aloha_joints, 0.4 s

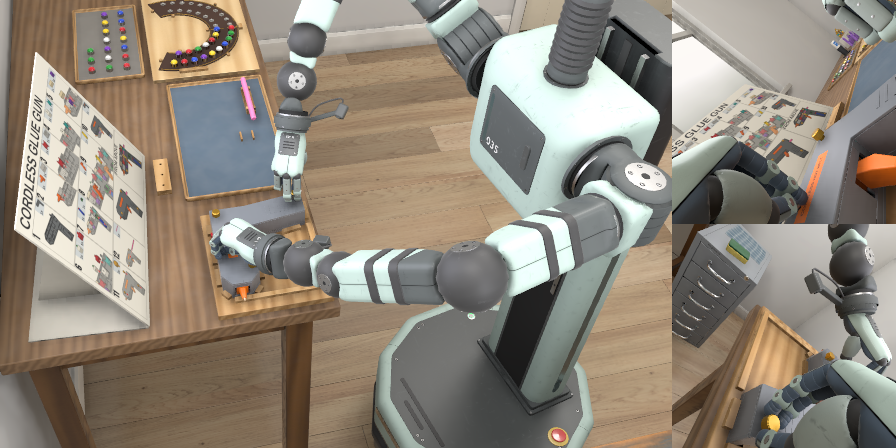R joints 148 41 2 127 -2 -8 -81, 412 -212 66, -1 -1 -100, 55 83 -1, 9, tips 13 28 104, 20 50 106, 6 50 105, -8 34 55. L joints 96 11 53 81 -11 5 -77, 569 -131 62, 25 -45 -86, -40 76 -51, 0, tips 10 -41 102, 18 -39 104, 3 -43 106, -11 -42 102. Torso joints 665. Base. Camera 834 740 1096, -32 -60 -73, -90 43 4
[1.677, 0.191, 0.926, 1.422, -0.194, 0.091, -1.338, 0.00, 0.010, -0.041, 0.102, 0.018, -0.039, 0.104, 0.003, -0.043, 0.106, -0.011, -0.042, 0.102, 2.577, 0.708, 0.029, 2.211, -0.028, -0.144, -1.415, 0.12, 0.013, 0.028, 0.104, 0.020, 0.050, 0.106, 0.006, 0.050, 0.105, -0.008, 0.034, 0.055, 0.665, 0.000, 0.000, 0.000]

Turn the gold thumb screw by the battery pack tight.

[1.660, 0.181, 0.919, 1.403, -0.187, 0.080, -1.336, 0.00, 0.013, -0.041, 0.102, 0.017, -0.035, 0.103, 0.003, -0.039, 0.104, -0.011, -0.042, 0.102, 2.602, 0.702, 0.051, 2.323, 0.053, 0.133, -1.121, 0.00, 0.015, 0.046, 0.097, 0.018, 0.038, 0.102, 0.005, 0.042, 0.101, -0.008, 0.034, 0.053, 0.665, 0.000, 0.000, 0.000]
